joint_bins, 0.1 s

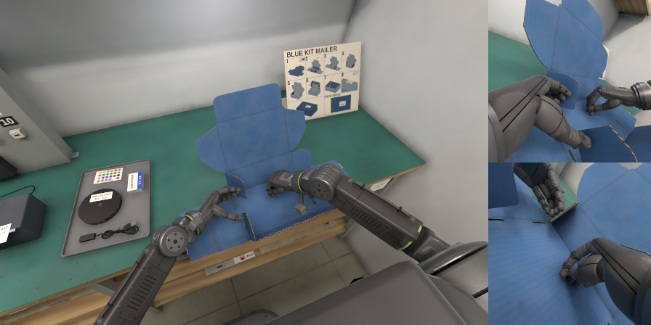R joints -7 47 -13 117 47 -48 -4, 436 -237 811, 12 9 -99, 85 50 15, 0, tips 12 49 101, 19 36 100, 3 38 100, -10 42 101, -23 43 92. L joints 10 15 -44 98 62 -27 30, 416 -117 855, -20 -92 -33, -97 22 -4, 72, tips 12 4 104, 18 -81 106, 4 -82 105, -10 -82 102, -24 -83 89. Torso joints 734. Base. Head -20 50. Camera 123 -27 1400, 60 -22 -77, -34 -94 0

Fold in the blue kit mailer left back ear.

128 128 128 128 128 128 128 0 130 138 118 126 122 125 130 125 126 129 127 127 128 128 128 124 142 130 136 142 131 121 229 128 128 128 128 128 128 128 128 128 128 128 128 128 128 128 128 128 128 128 128 128
